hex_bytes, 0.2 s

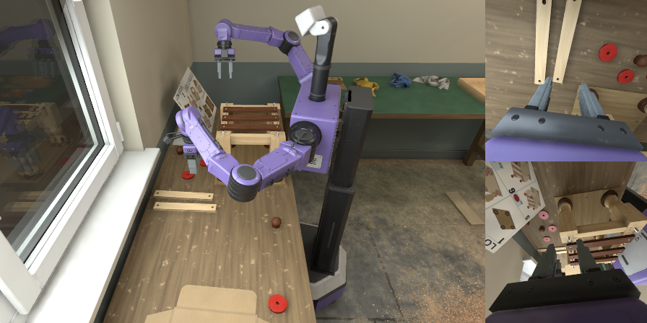R -83 555 1428, 1 90 -43, 100 0 3, 40. L -189 744 976, 0 100 1, 4 -1 100, 52. Base. Camera 897, 0 60 80, 100 0 0

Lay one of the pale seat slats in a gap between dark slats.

80080080080080080092D8BB67098E800800800726800800800
